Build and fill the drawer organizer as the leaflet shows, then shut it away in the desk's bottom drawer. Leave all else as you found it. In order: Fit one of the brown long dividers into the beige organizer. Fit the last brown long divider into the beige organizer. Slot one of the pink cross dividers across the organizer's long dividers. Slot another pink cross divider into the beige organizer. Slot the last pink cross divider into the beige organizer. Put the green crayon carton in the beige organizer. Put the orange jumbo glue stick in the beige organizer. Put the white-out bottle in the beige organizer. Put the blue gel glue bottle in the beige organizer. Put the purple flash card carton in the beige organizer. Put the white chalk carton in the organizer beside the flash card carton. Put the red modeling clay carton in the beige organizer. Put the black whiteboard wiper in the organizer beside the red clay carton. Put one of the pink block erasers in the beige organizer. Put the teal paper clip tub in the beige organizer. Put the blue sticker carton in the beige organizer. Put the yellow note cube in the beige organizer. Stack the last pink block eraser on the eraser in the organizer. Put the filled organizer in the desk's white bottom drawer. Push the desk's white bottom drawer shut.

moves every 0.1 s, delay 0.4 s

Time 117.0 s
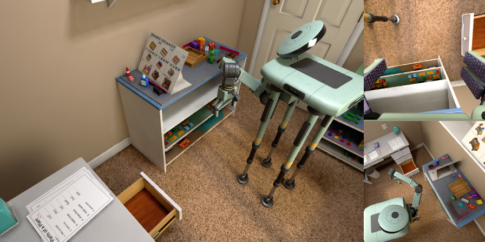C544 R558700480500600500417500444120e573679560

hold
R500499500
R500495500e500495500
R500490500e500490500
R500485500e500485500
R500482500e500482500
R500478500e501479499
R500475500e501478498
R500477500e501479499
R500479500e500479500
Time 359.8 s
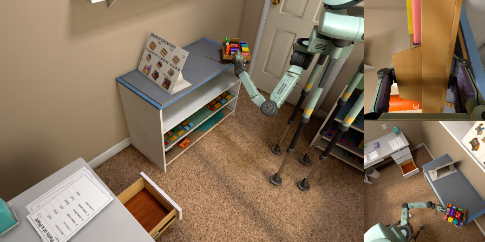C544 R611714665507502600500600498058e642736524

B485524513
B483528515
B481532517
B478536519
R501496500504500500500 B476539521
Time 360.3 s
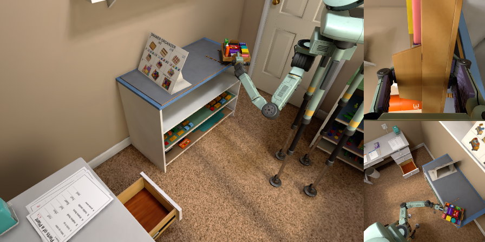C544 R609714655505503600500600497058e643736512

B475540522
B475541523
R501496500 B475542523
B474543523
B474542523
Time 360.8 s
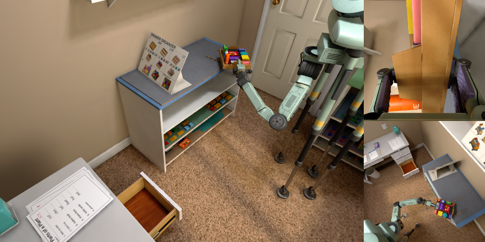C544 R604714624498502600500600498058e649736483

B475540522
B478537520
B479534518
B481531516
B484527514
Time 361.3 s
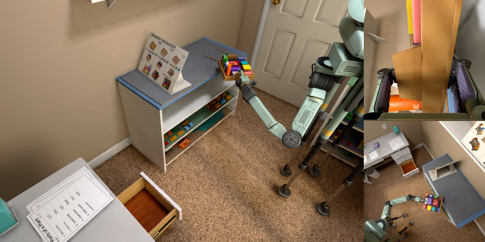C544 R601714586489502599500600498058e657736449

B487522512
B490517510
B493511507
B497505503
B501502502
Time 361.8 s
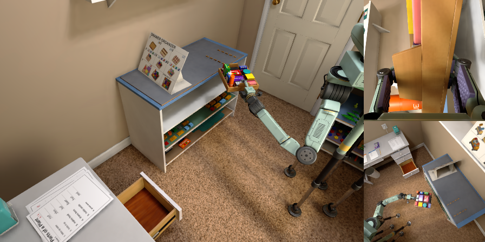C544 R601714556483502598500600498058e665736427

B508502505
B516503510
B524505516
B532507522
B539509527
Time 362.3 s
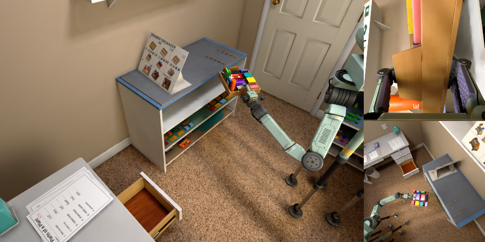C544 R600714551482502598500600498058e666736422

B545510530
B552511535
B557512538
B562514542
B566515544
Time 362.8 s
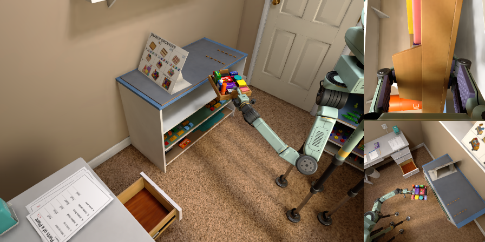C544 R575714536473502596501600498058e652736414

B567516545
B568516546
B570516548
B570516548
B569516546
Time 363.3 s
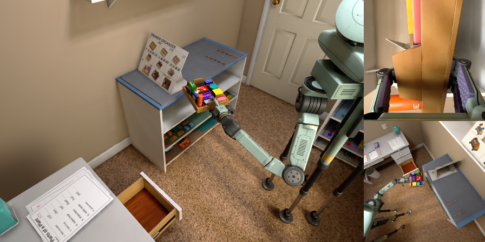C544 R532714504458502591501600498058e627736396

R502495501503500502500 B568516546
B565515544
B560514541
B555513537
B552511535
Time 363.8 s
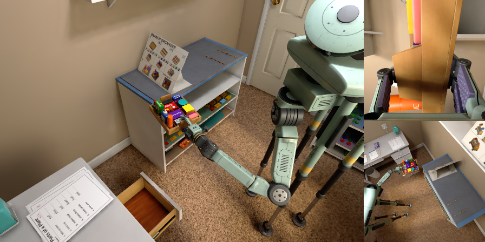C544 R494714466445502583501600498058e603736371

R500498500503500502500 B545509530
B538508526
B531507521
B523505515
B516503511
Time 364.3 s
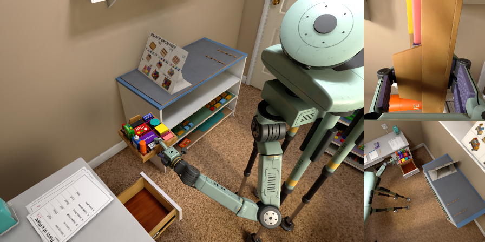C544 R464714423432502574502600499058e588736349

hold
hold
hold
hold
hold
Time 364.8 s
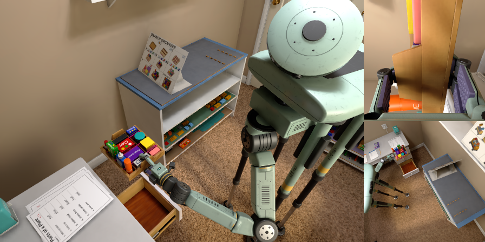C544 R455714407429502570502600499058e583736340

hold
hold
R501498500
R501501500e499502499
R500505500e499507498
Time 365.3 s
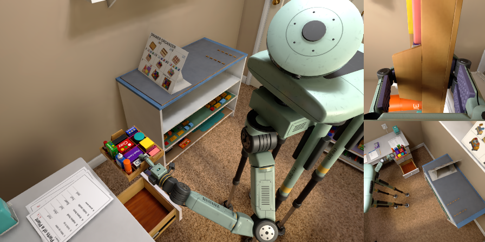C544 R456714408429502570502600499058e583736340

R500511501e498518504
R501515500e499527509
R501519501e500532510
R501523501e501534511
R500525501e501535512
R500523500e501534511
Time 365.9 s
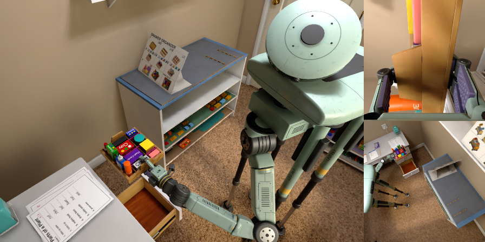C544 R455719408429502570502600499058e583739338

R500519500e500531509
R501520500e500531510
R501520501e500532510
R500519501e500531509
R500518501e499531509
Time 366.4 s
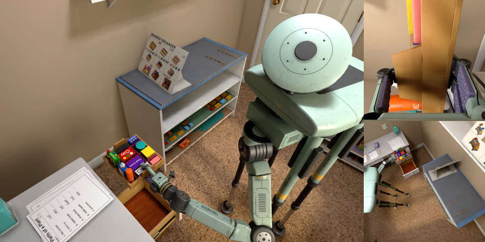C544 R455733408429502570502600499058e584753339

R501519501e500531510
R501518500e500531510
R501518501e500531509
R500519501e499531509
R500518501e499530509
